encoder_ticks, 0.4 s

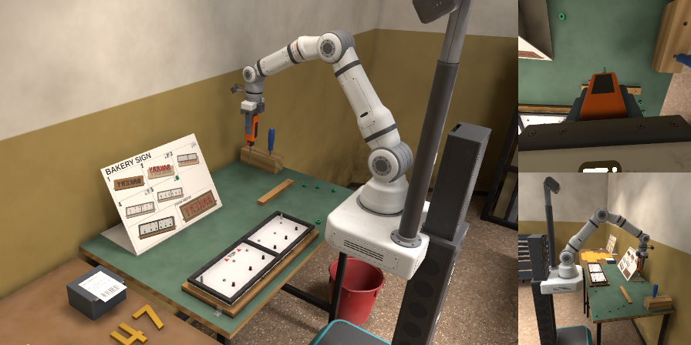R joints 6 33 88 0 59 -15, 645 -59 1085, 0 1 -100, 15 -99 -1, 42. Torso joints 585. Base. Camera -340 1349 1762, 49 -74 -45, -82 -58 6
2115,2429,3046,2052,2720,1882,42,585,0,0,2048

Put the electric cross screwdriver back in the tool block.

2216,2565,2788,2051,2838,1826,32,585,0,0,2048
